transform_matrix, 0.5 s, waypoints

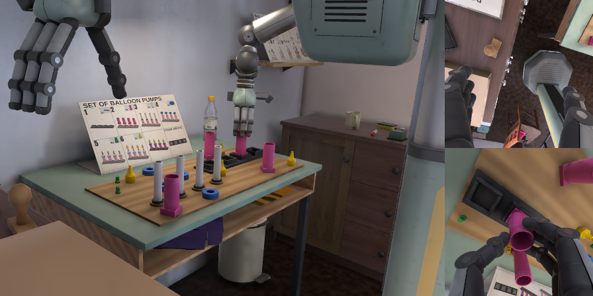R 466 -463 106, -3 9 -100, -47 88 10, 30, tips 0 -21 145, 23 14 145, 0 26 147, -23 14 145. L 333 353 323, 0 0 -100, 0 -100 0, 126, tips 0 76 145, 23 -74 147, 0 -74 147, -23 -74 147. Base. Camera -74 724 398, 44 -86 -26, -88 -47 5
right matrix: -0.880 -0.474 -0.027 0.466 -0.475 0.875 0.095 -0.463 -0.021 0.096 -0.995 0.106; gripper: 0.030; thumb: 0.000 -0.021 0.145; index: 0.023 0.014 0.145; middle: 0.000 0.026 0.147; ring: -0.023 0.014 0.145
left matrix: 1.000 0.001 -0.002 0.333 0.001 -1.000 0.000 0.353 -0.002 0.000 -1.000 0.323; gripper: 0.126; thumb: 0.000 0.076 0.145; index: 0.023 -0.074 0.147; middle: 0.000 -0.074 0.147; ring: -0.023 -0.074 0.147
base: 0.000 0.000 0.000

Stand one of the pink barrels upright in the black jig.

right matrix: -0.880 -0.474 -0.025 0.466 -0.474 0.875 0.095 -0.463 -0.023 0.096 -0.995 0.100; gripper: 0.016; thumb: 0.000 -0.018 0.144; index: 0.023 0.013 0.145; middle: 0.000 0.021 0.146; ring: -0.023 0.013 0.145
left matrix: 1.000 0.001 -0.001 0.333 0.001 -1.000 0.000 0.354 -0.001 0.000 -1.000 0.323
